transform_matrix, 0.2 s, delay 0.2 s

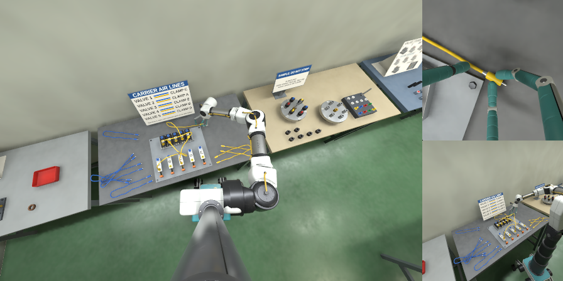R 624 58 18, -2 27 -96, 7 -96 -27, 32, tips 0 -47 200, 13 5 201, -6 3 199. Base. Head -2 69. Camera 33 -6 1143, 36 -1 -93, -4 -100 0
matrix: 0.997 0.073 -0.024 0.624 0.076 -0.959 0.271 0.058 -0.003 -0.272 -0.962 0.018; gripper: 0.032; thumb: 0.000 -0.047 0.200; index: 0.013 0.005 0.201; middle: -0.006 0.003 0.199
base: 0.000 0.000 0.000
head: -0.037 1.200

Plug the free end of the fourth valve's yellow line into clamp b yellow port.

matrix: 0.985 0.167 -0.047 0.662 0.174 -0.949 0.262 0.010 -0.001 -0.266 -0.964 0.024; gripper: 0.017; index: 0.000 0.002 0.197; middle: 0.007 0.003 0.194
